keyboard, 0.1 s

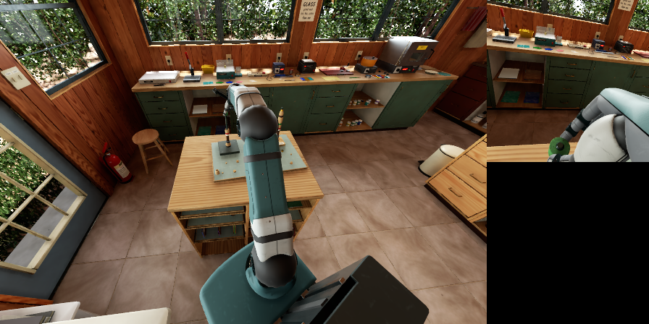R -95 449 837, -46 86 20, 39 0 92, 10, tips 16 29 124, 15 63 126, 7 45 63. Base. Camera 723, 0 71 70, 100 0 0

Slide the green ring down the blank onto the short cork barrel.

> f15 s1 x10
